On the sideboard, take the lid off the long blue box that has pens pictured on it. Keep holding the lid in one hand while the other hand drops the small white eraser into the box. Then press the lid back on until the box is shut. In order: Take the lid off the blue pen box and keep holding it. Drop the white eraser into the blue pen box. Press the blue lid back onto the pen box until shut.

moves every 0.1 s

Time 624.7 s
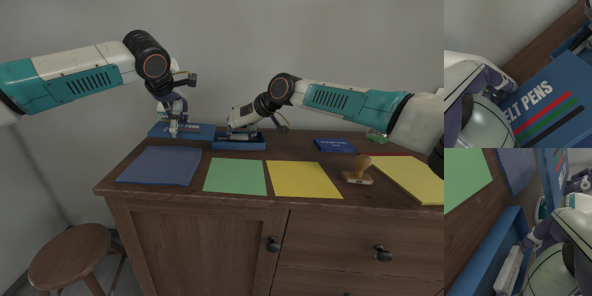C529 R513566391502582557400500503031t514512622i515584623m507533570r492528564l483531556e582526298 L469553378500600500492500400090t515506623i521400620m504402623r488402620l472407602e407521298

R500508500t500504500i500496500
R500504500t500499500i500501500r500500501
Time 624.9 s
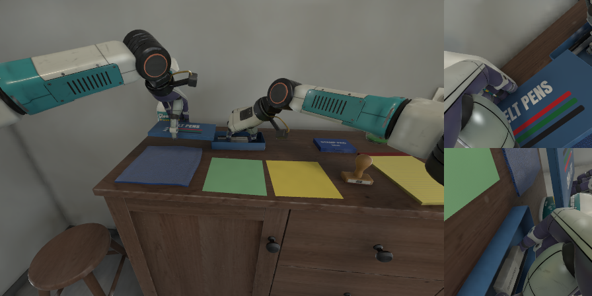C529 R513568391502582558400500503032t514512622i515584623m507533570r492528564l483531556e582527299 L469552378500600500492500400090t515506623i521400620m504402623r488402620l472407602e407521298

Rr500500501
Rt500499500i500501500r500500499
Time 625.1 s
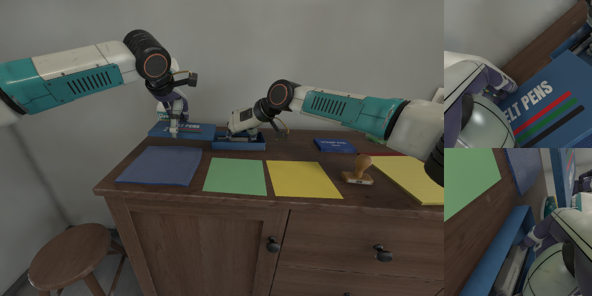C529 R513569391502582558400500503034t514510622i515586623m507533570r492528565l483531557e582528299 L469552378500600500492500400090t515506623i521400620m504402623r488402620l472407602e407521298

Rt500499500r500500499
R500497499t500497500i500502500
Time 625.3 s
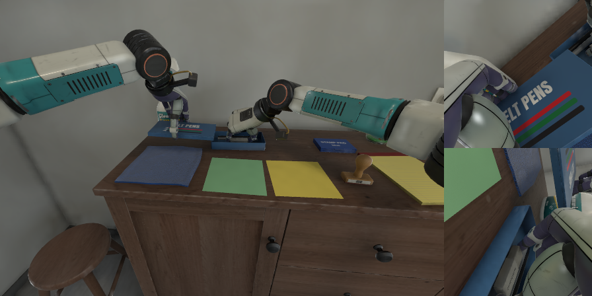C529 R513569391502582558400500503035t514510622i515586623m507533570r492528565l483531557e582528299 L469552378500600500492500400090t515506623i521400620m504402623r488402620l472407602e407521298

R500489499t500496500i500503500m500500501r500500501l500500501
R501479499m500501508r499501506l500501505
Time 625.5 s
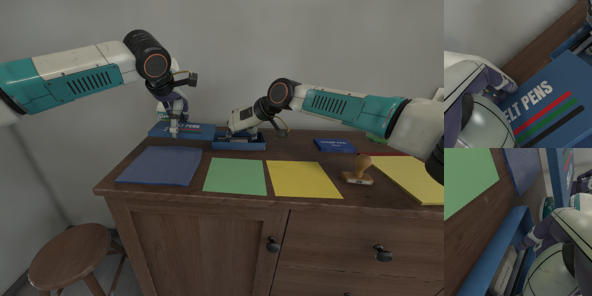C529 R513567391502582558400500503037t514508622i515588622m507533570r492528565l483531557e582527298 L469553378500600500492500400090t515506623i521400620m504402623r488402620l472407602e407521298

R506470497m500501511l500499507e503483497
R514465495t501499500m499502511r499502510l500501507
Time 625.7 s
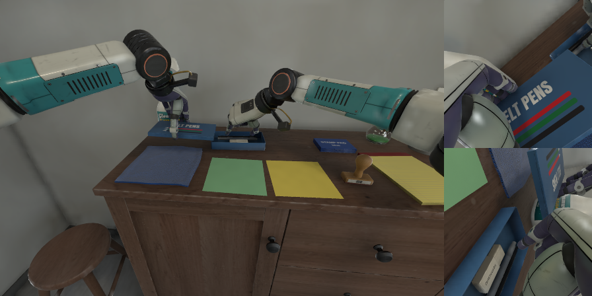C529 R515561391502582557400500503040t514506622i515589622m507533577r492529569l483531560e582523298 L469553378500600500492500400090t515506623i521400620m504402623r488402620l472407602e407521298

R527472490m499503508
R539484484m499503506r500502505l500501503 L501500500
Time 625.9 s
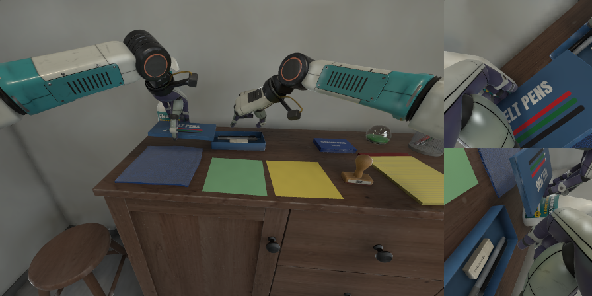C529 R520554389502582558400500503041t515505622i515589622m506534583r491530575l483531564e587521296 L469553378500600500492500400090t515506623i521400620m504402623r488402620l472407602e407521298

R546490482r500501503l500501506e537497478 L509501504500499500500
R546490482r500501502e534497478 L518502509
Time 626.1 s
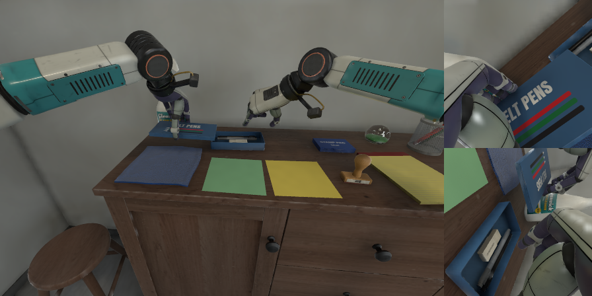C529 R530552385502582558400500503042t515505622i515589622m506536586r491531577l483531566e595520291 L471553379500600500492500400090t515506623i521400620m504402623r488402620l472407602e408521299

R544491483l500501505e530498478 L526503514500498500500
R544491484 L533504517501498500500
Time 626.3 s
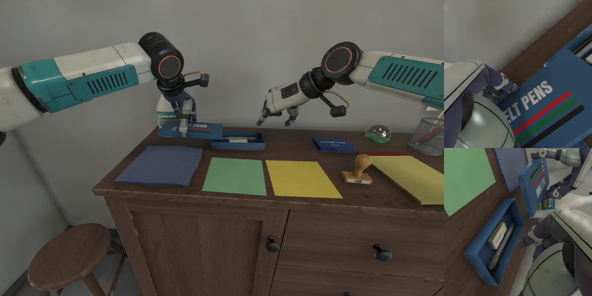C529 R540550382501582558400500503042t515505622i515589622m506536586r491531578l482532569e602520286 L476554382500600500494500400090t515506623i521400620m504402623r488402620l472407602e414521302

R542492485 L537505518501498500500
R538493486 L535505517500498500500
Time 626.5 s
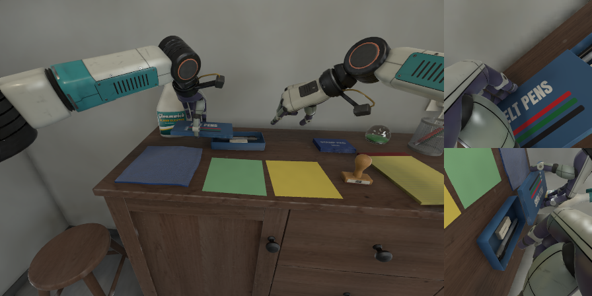C529 R550548378501581558400500503042t515505622i515589622m506536586r491531579l482532570e608521281 L484555386500600500495500400090t515506623i521400620m504402623r488402620l472407602e422521306

R529494487 L528504513
R520496491m500500501 L519502509501499500500
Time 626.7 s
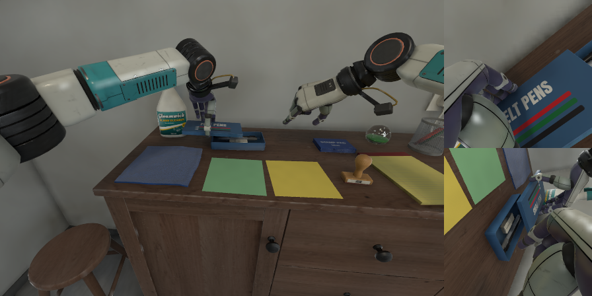C529 R557547376501582558400500503042t515505622i515589622m506536586r491531579l482532570e611521278 L491556389500600499496499400090t515506623i521400620m504402623r488402620l472407602e430522309

R510498496 L510500505
Lt499476501i499506501m501511500
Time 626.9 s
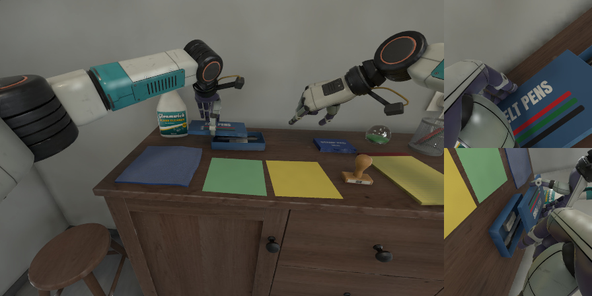C529 R559547375501582558400500503042t515505622i515589622m506536587r491531579l482532570e613522277 L493556391500600500497500400090t515506623i521400620m504402623r488402620l472407602e433522310

hold
L499499499
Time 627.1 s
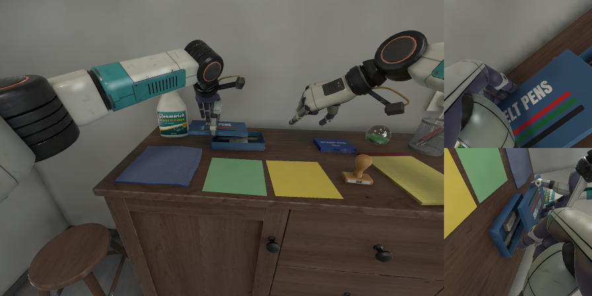C529 R559547375501582558400500503042t515505622i515589622m506536587r491531579l482532570e613522277 L494556391500600500497500400090t515506623i521400620m504402623r488402620l472407602e433522310

L501499499
L507499502499500500500
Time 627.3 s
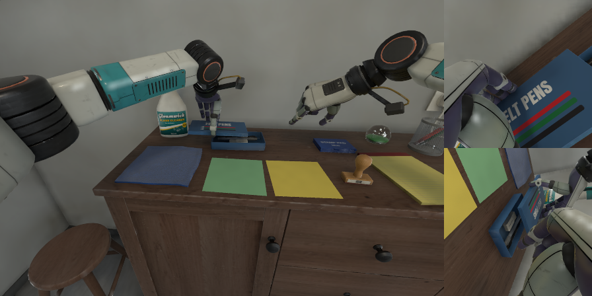C529 R559547375501582558400500503042t515505622i515589622m506536587r491531579l482532570e613522277 L494556391500600500497500400090t515506622i521400620m504402623r488402620l472407602e433522310

L516499505497501500500
L526500507496502501500
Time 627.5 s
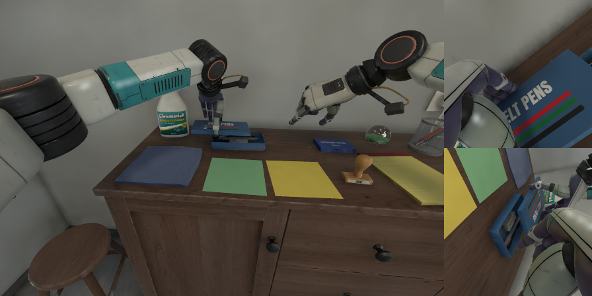C529 R559546375502582558400500503042t515505622i515589622m506536587r491531579l482532570e613522277 L497556392500600498496498400090t515506622i521400620m504402623r488402620l472407602e438522310

L530500509495502501500
R500499499 L530502509495502500500
